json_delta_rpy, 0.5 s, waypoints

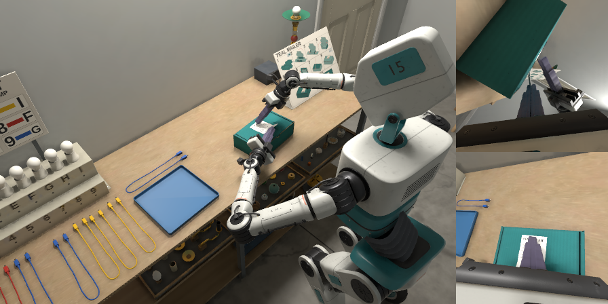R 650 60 849, 33 42 -85, 19 -91 -38, 0. L 552 67 857, 54 -84 -6, 55 30 78, 0. Base. Camera -324 847 1858, 61 -38 -69, -57 -82 -6

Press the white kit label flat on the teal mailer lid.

{"right": {"position": {"x": 0.0, "y": 0.0, "z": -8.0}}, "left": {"position": {"x": 0.0, "y": 0.0, "z": 0.2}, "rotation": {"roll": 0.2, "pitch": 0.4, "yaw": -0.2}, "grip": 0.12}}
